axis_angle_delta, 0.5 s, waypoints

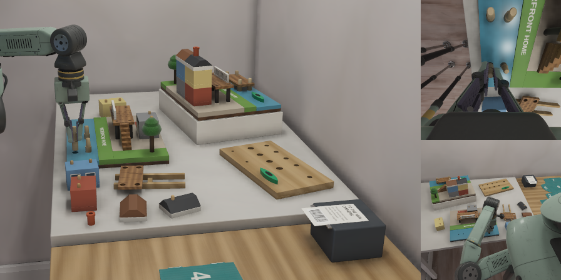R 438 177 73, 0 0 -100, 100 0 0, 9. Base. Camera 438 -1396 645, 21 91 -36, 98 -22 2

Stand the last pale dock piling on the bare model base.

position: 0.0 0.0 -1.3; gripper: 0.7
base: 0.0 0.0 0.0
